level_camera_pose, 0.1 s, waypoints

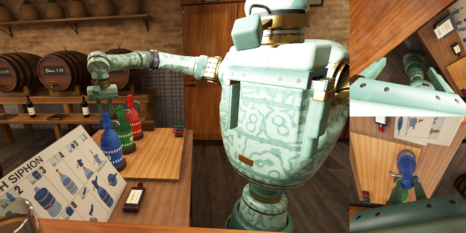R -299 257 806, -5 99 11, -94 -1 -33, 28. L 127 122 272, 0 100 0, -56 0 83, 110. Base. Camera 531, -1 33 95, 100 4 0
R425564452495599511406499467028 L532531318500600500444500583110 B500500500

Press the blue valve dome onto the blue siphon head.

R425564451496599512406500467001
